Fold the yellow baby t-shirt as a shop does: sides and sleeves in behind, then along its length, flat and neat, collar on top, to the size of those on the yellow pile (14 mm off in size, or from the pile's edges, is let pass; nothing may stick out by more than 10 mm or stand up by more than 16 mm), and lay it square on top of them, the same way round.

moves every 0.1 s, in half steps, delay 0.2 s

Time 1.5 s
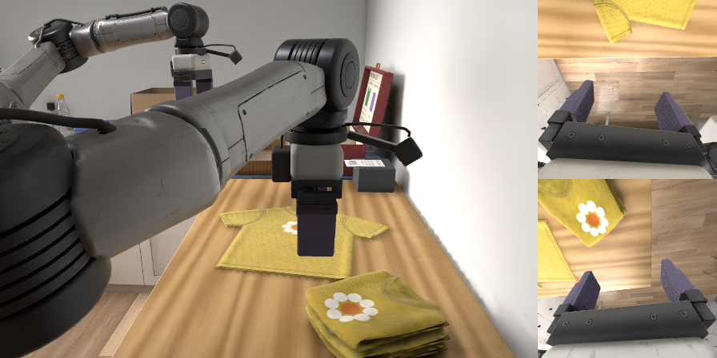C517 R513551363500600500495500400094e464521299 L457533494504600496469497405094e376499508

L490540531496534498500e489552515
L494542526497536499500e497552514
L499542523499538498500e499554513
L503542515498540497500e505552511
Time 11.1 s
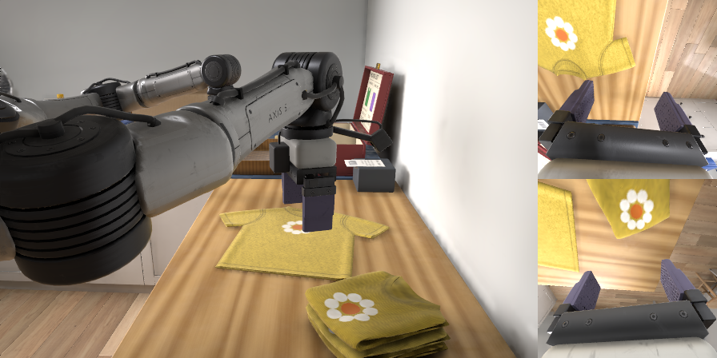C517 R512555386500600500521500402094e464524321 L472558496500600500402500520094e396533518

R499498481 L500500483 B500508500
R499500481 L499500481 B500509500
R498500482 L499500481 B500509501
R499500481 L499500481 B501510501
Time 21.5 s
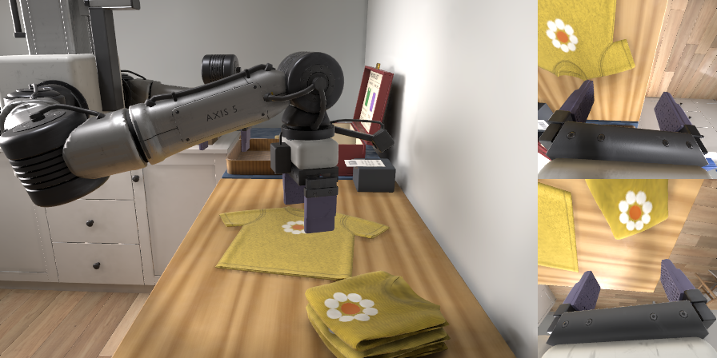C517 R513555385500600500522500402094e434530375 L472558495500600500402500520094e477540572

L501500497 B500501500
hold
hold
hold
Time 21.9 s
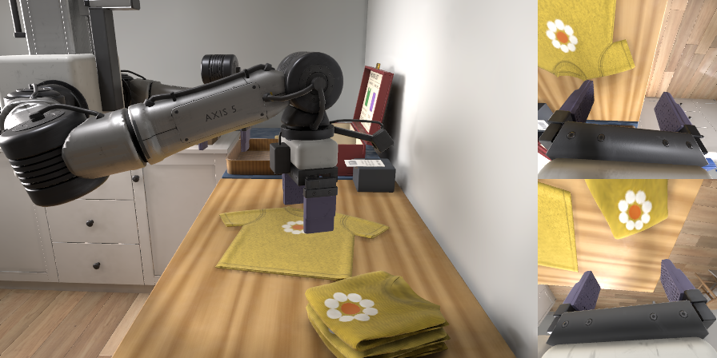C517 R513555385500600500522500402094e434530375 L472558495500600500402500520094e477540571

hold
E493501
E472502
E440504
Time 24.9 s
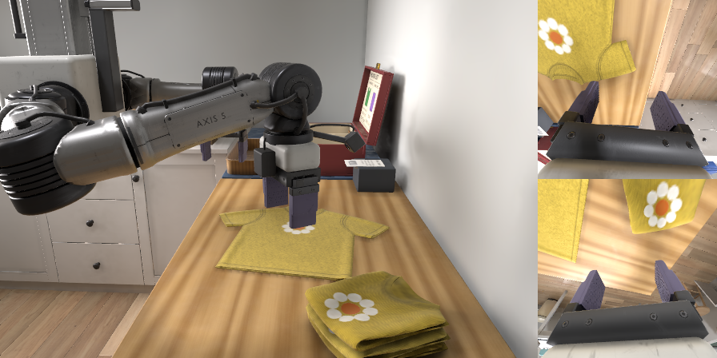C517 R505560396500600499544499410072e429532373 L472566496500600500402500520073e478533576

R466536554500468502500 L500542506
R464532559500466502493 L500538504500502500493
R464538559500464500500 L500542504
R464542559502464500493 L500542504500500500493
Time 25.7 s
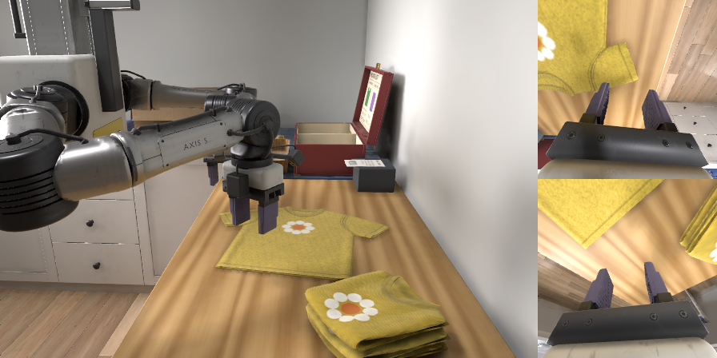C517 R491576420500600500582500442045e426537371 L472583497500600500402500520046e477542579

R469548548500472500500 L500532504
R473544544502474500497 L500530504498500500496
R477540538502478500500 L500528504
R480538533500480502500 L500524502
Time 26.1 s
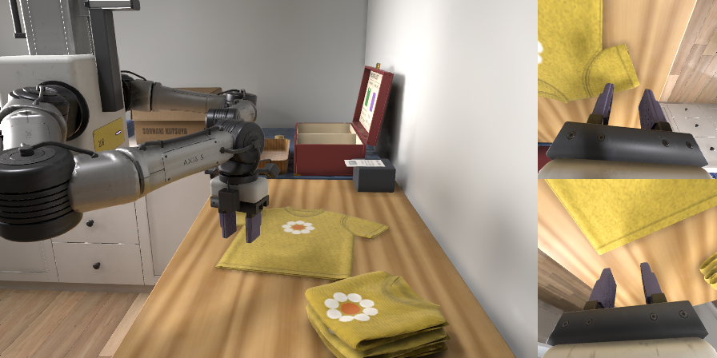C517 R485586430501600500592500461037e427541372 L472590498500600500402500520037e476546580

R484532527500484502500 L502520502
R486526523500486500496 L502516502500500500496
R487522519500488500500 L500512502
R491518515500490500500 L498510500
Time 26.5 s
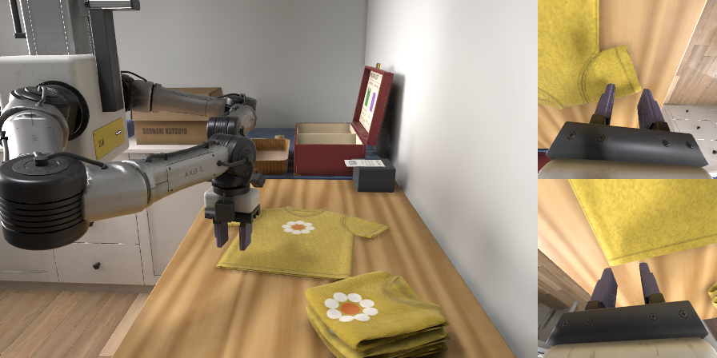C517 R481593437500600500596500473033e429544374 L473594499500600500402500520033e476549581

R493514513500492500500 L500508500
R495510510e504498502 L500506500
R496506506500498500500 L500504500
hold
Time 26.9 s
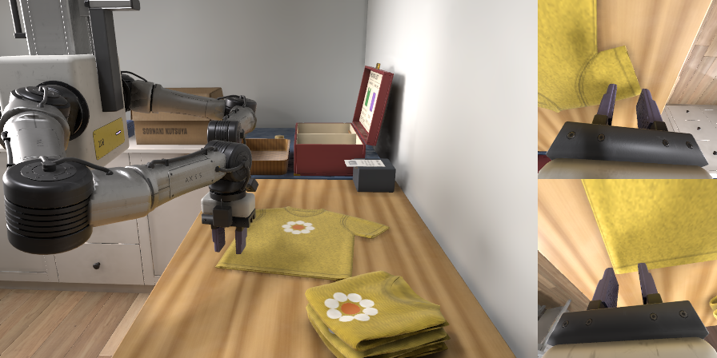C517 R479596439500600500598500478033e430546374 L473596499500600500402500520033e476550581

hold
hold
R500504500 L500502500
R500508498 L500506502
R498510498 L500512502
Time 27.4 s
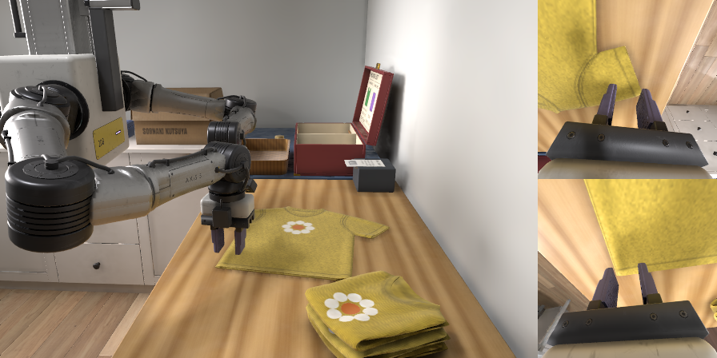C517 R479597440500600500598500479033e430545374 L473597499500600500402500521033e476550581

R498514500 L500514502
R498518500 L500518502
R498520500 L498522504
R496522500 L498522504
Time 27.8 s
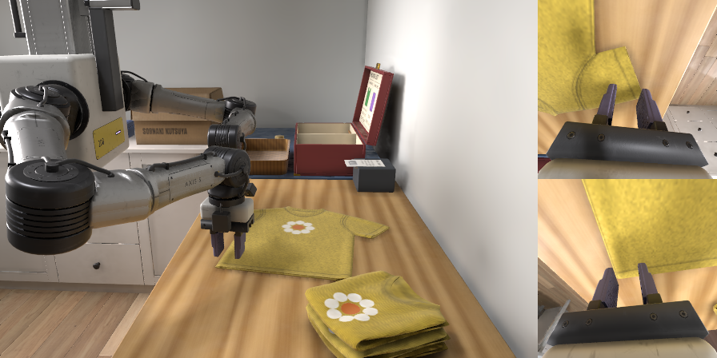C517 R479600439500600500598500479033e430546375 L473599499500600500402500520033e475551581

R498520500 L500520502
R500516498 L500516500
R500512500 L500512500
R500510500500500500497 L500508500500500500497
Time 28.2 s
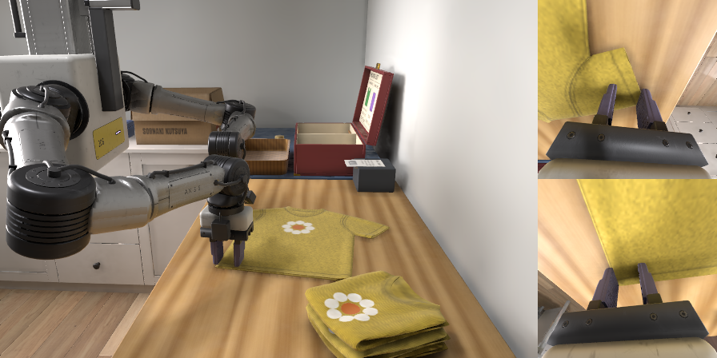C517 R478604439500600500598500479033e429548375 L473604500500600500402500521033e475554582

R498508500 L500508500500500500508
R498510500 L500510500
R498510500500500500496
hold
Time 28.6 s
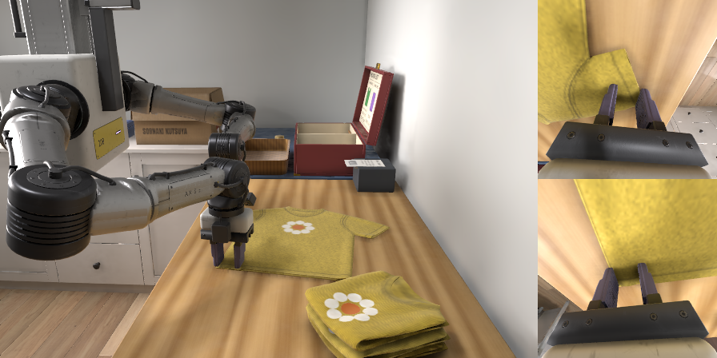C517 R479604439501600500598499479030e429548375 L473604500500600500402500521031e475554582

R496510500500500502503
hold
hold
hold
hold
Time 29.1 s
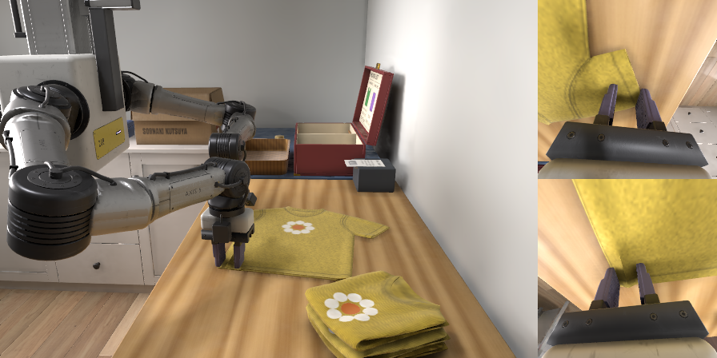C517 R479604439501600499598499479029e429548375 L473604500500600500402500521031e475554582

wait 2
R496508500502500502495 L498508502502500500495
R496506500502500502490 L498506502502500500490
R496506500500500502490 L498506500500500500490
R496506500500500502490 L498506500500500500490
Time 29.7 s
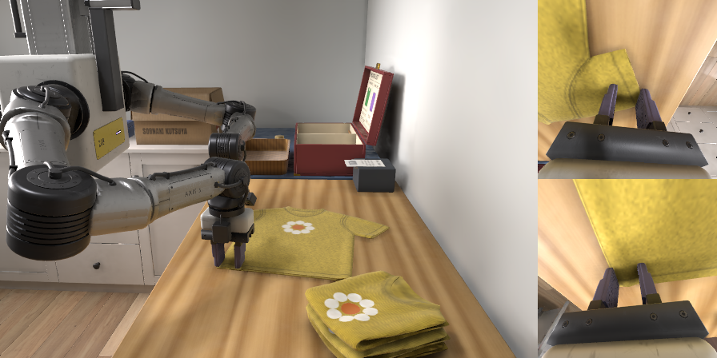C517 R479604439501600500598500479032e429548375 L473604500500600500402500521031e475554581

hold
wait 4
R496506500500500500497 L498506502500500500497
hold
hold
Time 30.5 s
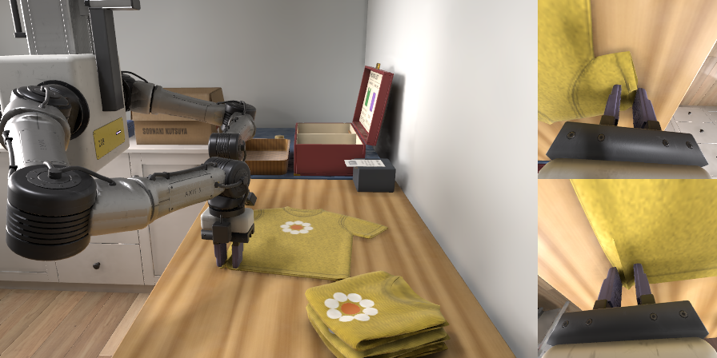C517 R479604439500600500598500479022e429548375 L473604500500600500402500521022e475554581

hold
L498506502500500500496
hold
R496506500500500502495 L496506502500500500497
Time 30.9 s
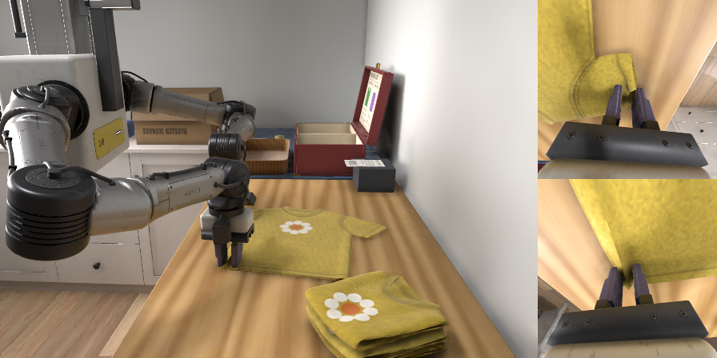C517 R479604439501600500598499479019e429548375 L473604500500600500402500521017e475554581

hold
hold
hold
R496506500500500502496 L498506502502500502496
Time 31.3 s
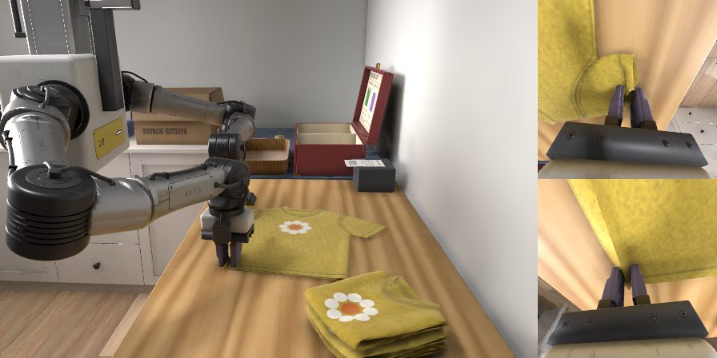C517 R479604439501600500598499479015e429548375 L473604500500600500402501521014e475554582

hold
hold
hold
R496506502500500500497 L498506500500500500497
hold
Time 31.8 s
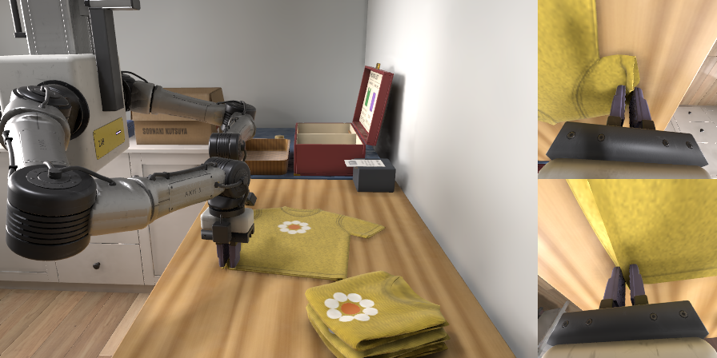C517 R479604439500600500598500479011e429548375 L473604500500600500402500521011e475554581

hold
hold
R496506500500500502497 L496506502500500500497
hold
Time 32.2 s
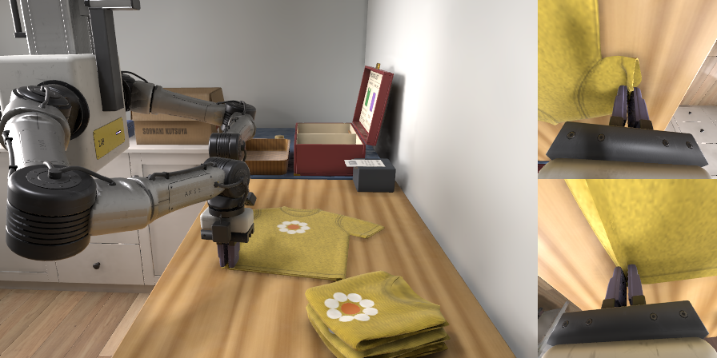C517 R479604439501600500598499479007e429548375 L473604500500600500402500521007e475554581

L498506502500500500503
hold
L498506500500498500495
R498506500500500500490
hold
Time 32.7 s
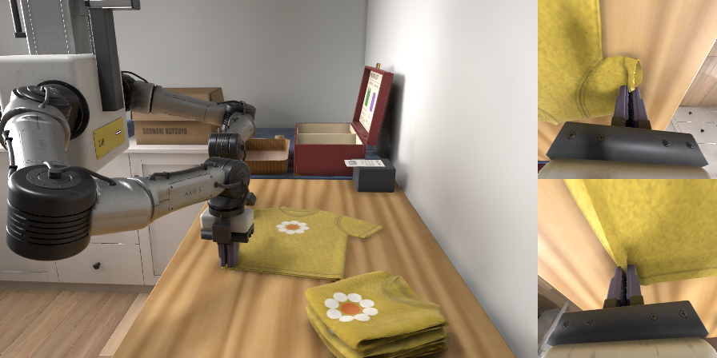C517 R479604439500600500598500479004e429548375 L473604500500600500402500521005e475554581

hold
L498506502
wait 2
L500504500
R498504500 L500500500
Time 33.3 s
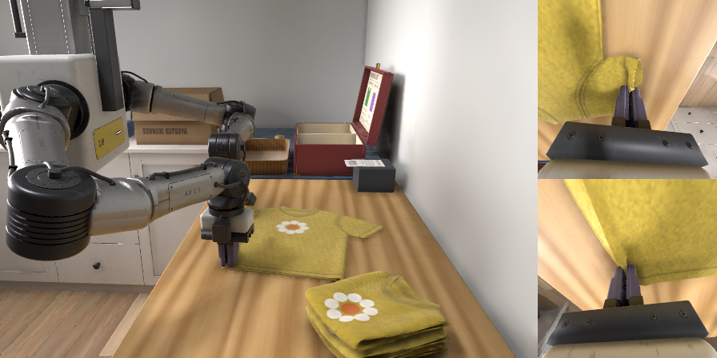C517 R479604439501600500598499479004e429548375 L473604500500600500402500521003e475554582

R498502500 L502496500
R498500500 L502494500
R500498502 L504492500
L504490498
R502496500 L504488498
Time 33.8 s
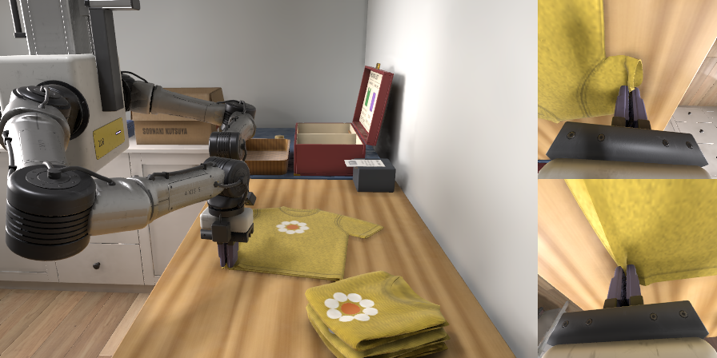C517 R478604439500600500598500479004e429548375 L473603500500600500402500521003e475553581

R502494500 L504488498
R502492500 L506488500
R502494500 L508486499
R502492500 L508484497
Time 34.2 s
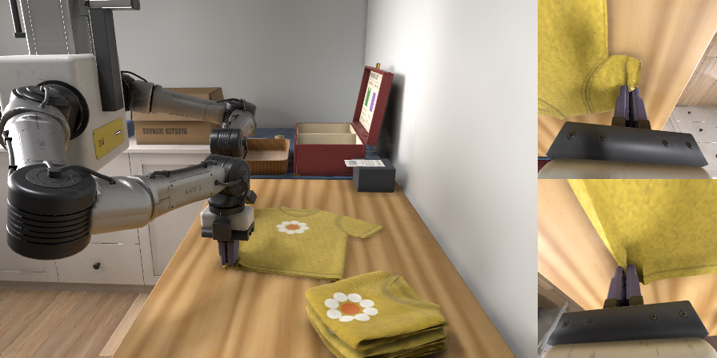C517 R479602439500600500598500479004e430548375 L474600499500600500402500521003e475552581

R502490500 L506482496
R502488500 L506480496
R502488500 L508480497
R504488500 L510478497
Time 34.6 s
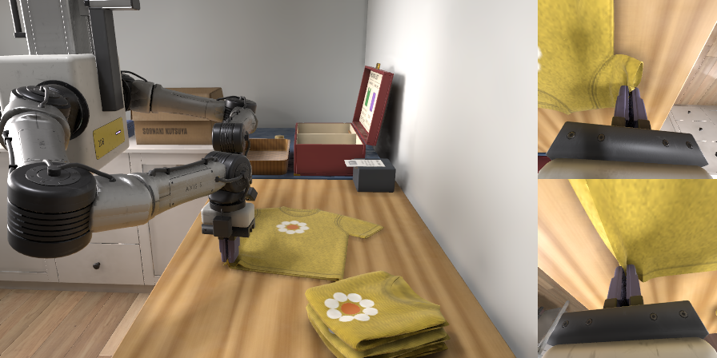C517 R479600439500600500598500479004e430547375 L476596499500600500402500521003e476550580

R504486502 L512474497
R504484502 L514470497
R504482500 L514468497
R504480500 L514466495
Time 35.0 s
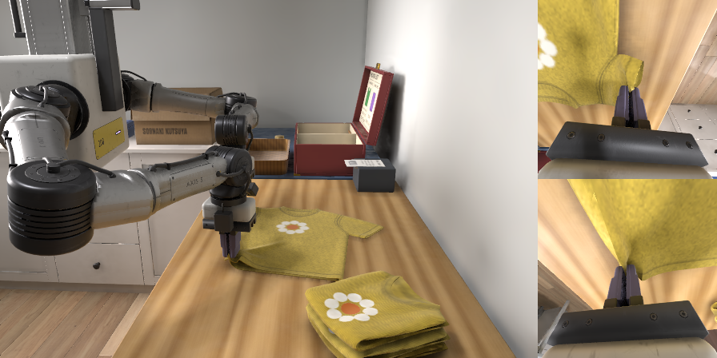C517 R480597439500600500598500479004e430546375 L478591498500600500402500521003e476546580

R506476500 L514464495
R508474499500498500500 L518460495e504470496
R508470499 L522454495
R508466499500498500500 L526450494500498500500
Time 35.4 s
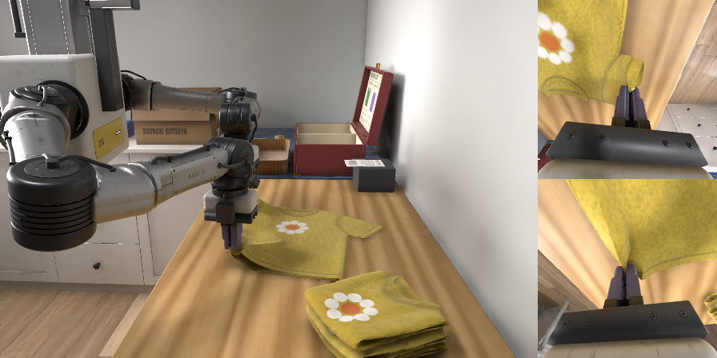C517 R481593439500600500598500479004e431544375 L481583497500600500402500521003e477542579

R508464497500496500500 L528446494
R508460497 L530440494500498500500
R510456497500498502500 L532438494500496500500
R512450497500498502500 L532434496
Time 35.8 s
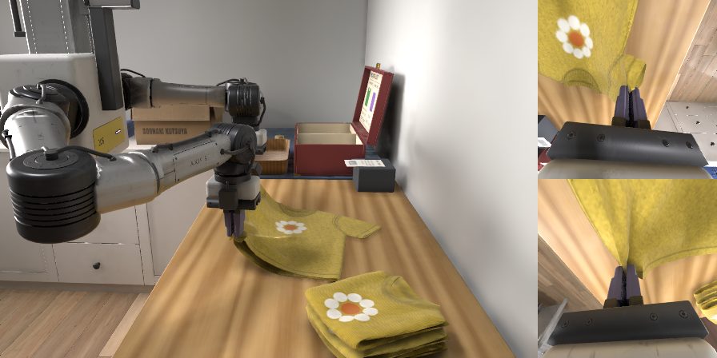C517 R483585439500600500598500481004e432542375 L487572496500600500402500519003e478535577

R512448497500496500500 L532432494500496500500
R512444497 L530430494
R512444497500496500500 L526428492500498500500e497438482
R516442497e512474505 L518428495500496500500e493424488
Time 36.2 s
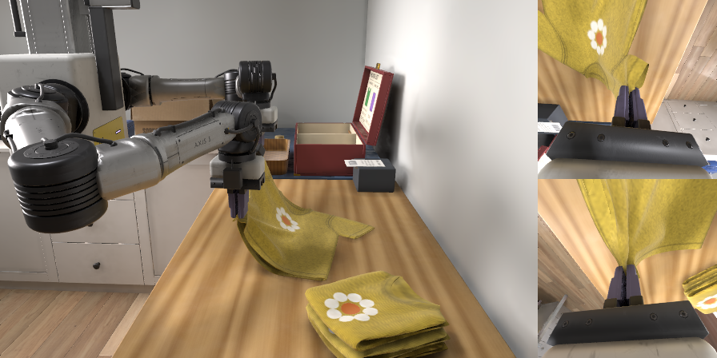C517 R485574438500600500599500483004e434538376 L493558495500600500401500517003e478527573

R518440497500494500500 L512426493500494500500e491434487
R518434495500490500500 L504424494500490500500e489440489
R520428495500486500500 L500424494500486500500e485430489
R524420494500482500500 L496418494500482500500e483430487
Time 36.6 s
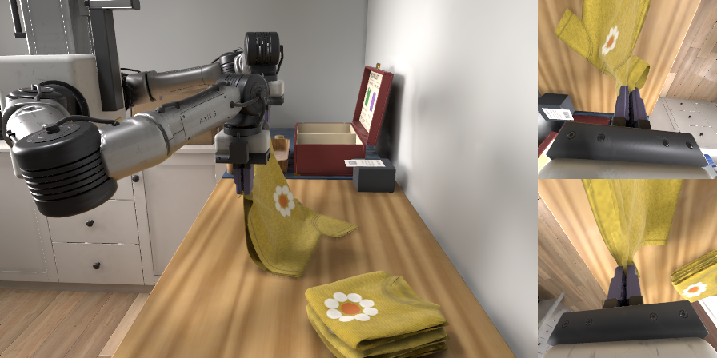C517 R489561438500600500599500487004e437533377 L496542493500600500401500513003e476513571

R526418494500480500500e519450515 L496416494500482500500e479430485
R526416492500482500500e511430513 L491414493500482500500e475426484
R528416492500482500500e507420516 L489416493500480500500e475434484
R530420492500482500500e507426518 L489424493500480500500e475444484
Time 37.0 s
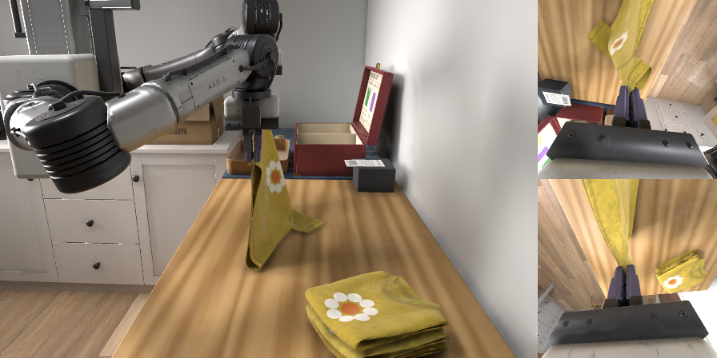C517 R494544436500600500600500500004e440523380 L495525492500600500400500500003e472497568

R530428492500482500500e507434520 L489432493500482500500e471442484
R528440494500482500500e507444520 L487444491500482500500e473448484
R528452494500480500500e505456518 L485454489500482500500
R528468494498476498500e507464518 L485468487500476500500
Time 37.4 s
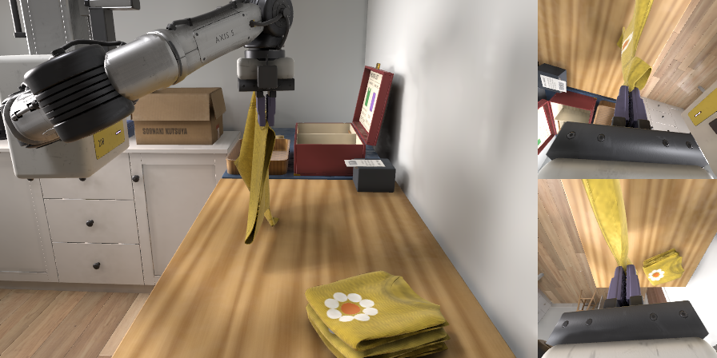C517 R500529435500600501599500513004e442509384 L492510490500600500401500486003e466485564

R526478494498472498500e507476516 L481478483500472500500
R526484496500468500500e509480515 L474484478500468500500
R526486496500468500500e507478516 L470486474500468500500
R528488496500468500500e511482517 L466486470500468500500
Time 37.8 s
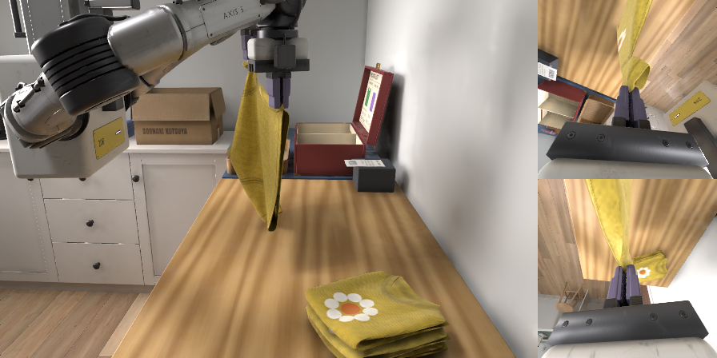C517 R505523434500600500595500532004e443503387 L488505487500600500405500467003e463481561

R526488496500468500500 L464490466500468500500
R522492498500468500500 L461492465500470500500
R518494499500470498500 L463492464500472500500
R516496497500472498500 L466496466500472500500
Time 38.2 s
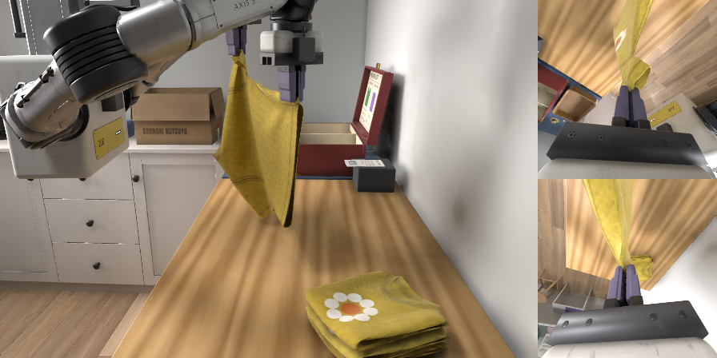C517 R511521433500600500585500553004e446501391 L481502480500600500415500447003e460478556

R512496499500472500500 L470498468500472500500
R508498499500474500500 L474498472500474500500
R506500502500476500500e498488504 L476498474498476500500
R504500502500478500500e494480504 L478500473498478500500
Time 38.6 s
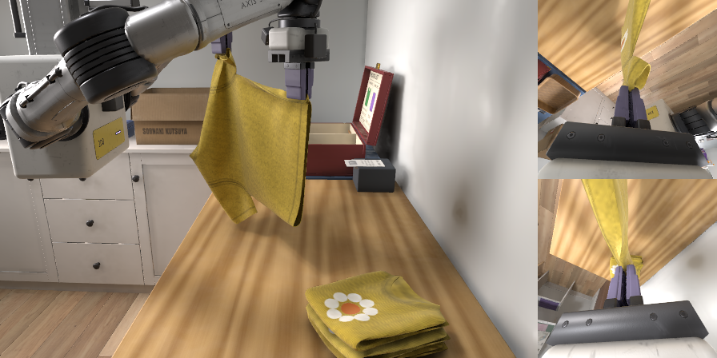C517 R513520433500600500572500569004e448501392 L474502473500600500427500431003e457475550

R502498502500480500500 L480500473500478500500
R502500504500480500500 L480500475500480500500
R502500506500482500500 L482500477500482500500
R502500506500482500500 L485500479500482500500e485490481
